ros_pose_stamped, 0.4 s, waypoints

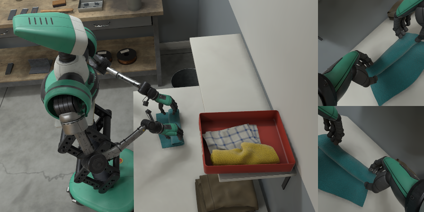R 470 -104 838, 16 6 -98, 97 15 17, 38, tips 15 20 124, 21 73 126, 4 73 125, -12 74 121, -28 76 109. L 461 67 839, 16 -9 -98, -96 19 -18, 38, tips 15 -20 124, 21 -73 125, 4 -74 125, -12 -73 122, -28 -76 109. Base. Camera 387 -1137 2241, 1 67 -74, 100 -8 -6
right_pose: {position: {x: 0.4699, y: -0.1043, z: 0.8376}, orientation: {x: 0.646, y: 0.758, z: 0.076, w: 0.043}}
right_gripper: {position: 0.0382}
right_thumb: {thumb_x: 0.0152, thumb_y: 0.0201, thumb_z: 0.1242}
right_index: {index_x: 0.0210, index_y: 0.0733, index_z: 0.1256}
right_middle: {middle_x: 0.0039, middle_y: 0.0733, middle_z: 0.1254}
right_ring: {ring_x: -0.0123, ring_y: 0.0738, ring_z: 0.1213}
right_little: {little_x: -0.0279, little_y: 0.0759, little_z: 0.1092}
left_pose: {position: {x: 0.4612, y: 0.0673, z: 0.8390}, orientation: {x: -0.629, y: 0.772, z: -0.085, w: 0.036}}
left_gripper: {position: 0.0383}
left_thumb: {thumb_x: 0.0154, thumb_y: -0.0202, thumb_z: 0.1241}
left_index: {index_x: 0.0207, index_y: -0.0734, index_z: 0.1252}
left_middle: {middle_x: 0.0044, middle_y: -0.0736, middle_z: 0.1250}
left_ring: {ring_x: -0.0123, ring_y: -0.0734, ring_z: 0.1216}
left_little: {little_x: -0.0279, little_y: -0.0759, little_z: 0.1090}
base: {forward: 0.0000, left: 0.0000, turn_left: 0.000}

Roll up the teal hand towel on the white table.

right_pose: {position: {x: 0.5034, y: -0.1043, z: 0.8522}, orientation: {x: 0.644, y: 0.763, z: -0.009, w: -0.057}}
right_gripper: {position: 0.0384}
right_thumb: {thumb_x: 0.0153, thumb_y: 0.0192, thumb_z: 0.1241}
right_index: {index_x: 0.0210, index_y: 0.0731, index_z: 0.1256}
right_middle: {middle_x: 0.0046, middle_y: 0.0740, middle_z: 0.1255}
right_ring: {ring_x: -0.0123, ring_y: 0.0739, ring_z: 0.1213}
right_little: {little_x: -0.0279, little_y: 0.0760, little_z: 0.1092}
left_pose: {position: {x: 0.4936, y: 0.0636, z: 0.8536}, orientation: {x: -0.624, y: 0.779, z: 0.006, w: -0.061}}
left_gripper: {position: 0.0395}
left_thumb: {thumb_x: 0.0154, thumb_y: -0.0194, thumb_z: 0.1238}
left_index: {index_x: 0.0208, index_y: -0.0740, index_z: 0.1259}
left_ring: {ring_x: -0.0123, ring_y: -0.0735, ring_z: 0.1215}
left_little: {little_x: -0.0279, little_y: -0.0760, little_z: 0.1089}
base: {forward: 0.0005, left: 0.0000, turn_left: 0.000}
